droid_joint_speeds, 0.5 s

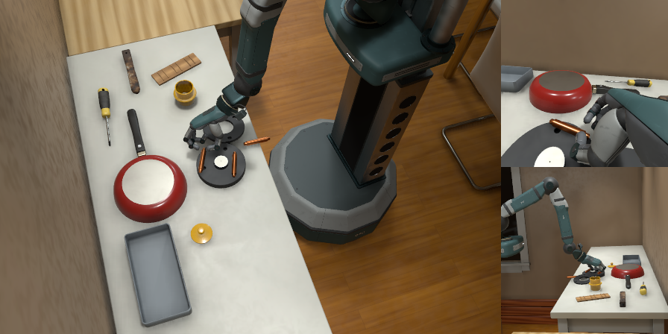R joints -9 54 119 -41 48, 595 116 36, 26 49 -83, 88 -47 0, 9, tips 17 30 106, 18 64 108, 6 44 74. Torso joints 755. Base. Camera 793 875 1293, -21 -46 -87, -92 39 2

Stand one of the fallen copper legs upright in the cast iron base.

[0.00, 0.10, -0.06, -0.04, 0.00, 0.90, 0.000, 0.000, 0.000, 0.000, 0.000, 0.000, 0.000, 0.000, 0.000, 0.000, 0.000, 0.000, 0.000]
